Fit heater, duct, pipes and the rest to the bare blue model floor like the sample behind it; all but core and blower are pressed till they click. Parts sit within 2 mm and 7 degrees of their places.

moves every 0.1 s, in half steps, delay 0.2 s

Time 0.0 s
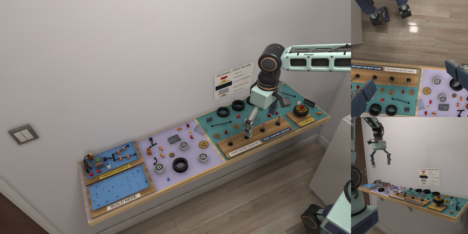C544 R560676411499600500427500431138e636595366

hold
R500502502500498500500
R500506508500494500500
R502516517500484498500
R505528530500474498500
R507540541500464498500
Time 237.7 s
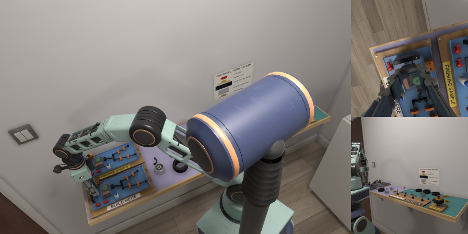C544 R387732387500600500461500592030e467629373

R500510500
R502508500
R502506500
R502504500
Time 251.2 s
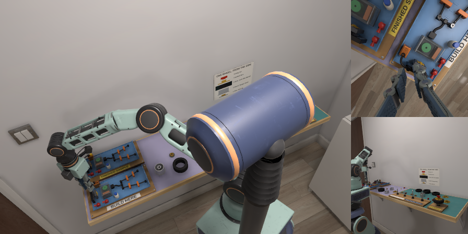C544 R381729390500600500586500449017e467640394

R504500511500580500500e499494496
R504500511500580500500e498492491
R502500509502578500500e498492489
R502500509502578500500
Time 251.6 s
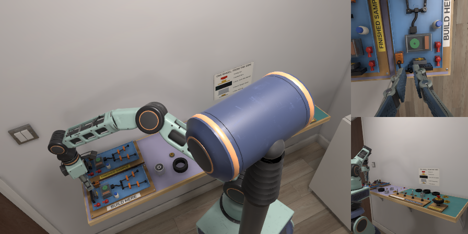C544 R381729392500600499542500409017e467639393

R502500507500576500500
R501500506500570500500
R499500504500556500500
R500500502500528500500
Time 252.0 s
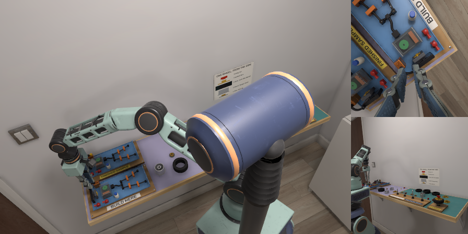C544 R382729394500600500486500401017e467637390

hold
R502500500500500500500
hold
R500500500
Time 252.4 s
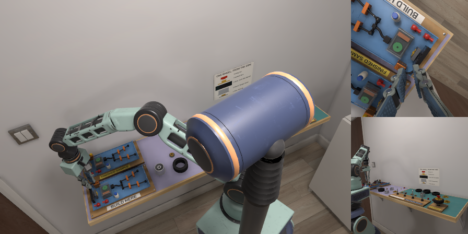C544 R381729394500600500468500405017e467637390

R500502500500500500503
hold
R500502500
R500506500
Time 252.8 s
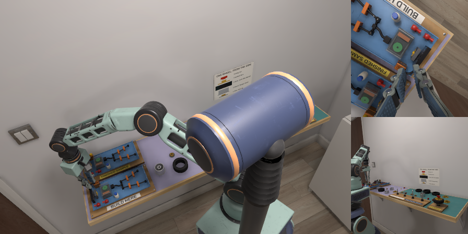C544 R382729394499600500468500405020e467637390

R500510500
R500510500
R500510500
R500508500500500498500
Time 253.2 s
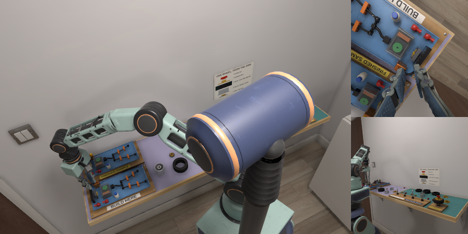C544 R382730394500600500468500405020e467637390

R500506500
hold
hold
R502520500499500498500
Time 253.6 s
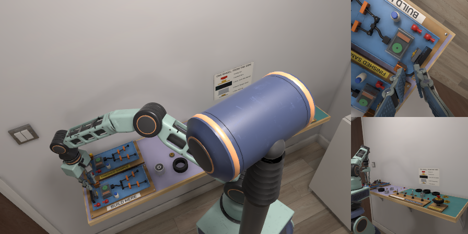C544 R382731394500600500468500405020e466638390

R502532500
R504542499499500496500
R504552499499500494500
R504554499
R504550499
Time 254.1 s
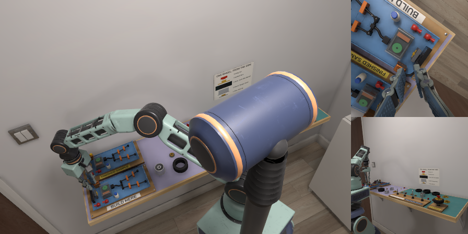C544 R382731394500600500468500405020e465639390

R504534501499500496500
R502518500500500498500
R502508500500500500500
R500502500
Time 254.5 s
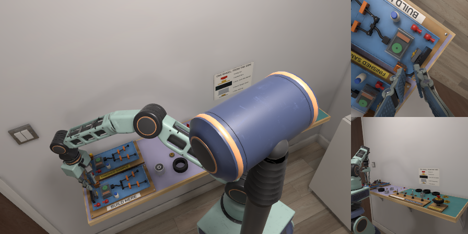C544 R382731394501600500468500405020e466638390

R500500500
hold
hold
R509482506
